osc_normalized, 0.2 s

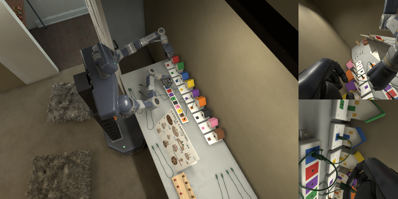R 535 14 122, 24 -81 -54, 93 35 -12, 1, tips 18 34 107, 19 56 108, 7 45 62, -10 43 56, -22 42 51. L 580 188 282, 0 -50 -87, -1 87 -50, 12, tips 18 -28 106, 18 -65 107, 7 -44 75, -10 -41 66, -21 -39 59. Base. Camera 79 -742 1607, 14 43 -89, 93 -37 -3

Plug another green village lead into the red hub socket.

[0.004, -0.006, -0.008, -0.005, -0.003, 0.006, 0.99, 0.000, 0.000, 0.000, 0.000, 0.000, 0.000, 0.000, 0.000, 0.000, 0.000, 0.000, 0.000, 0.000, 0.000, 0.000, 0.000, 0.000, 0.000, 0.000, 0.000, 0.000, 0.75, 0.000, 0.000, 0.000, 0.000, 0.000, 0.000, 0.000, 0.000, 0.000, 0.000, 0.000, 0.000, 0.000, 0.000, 0.000, 0.000, 0.000, 0.000]
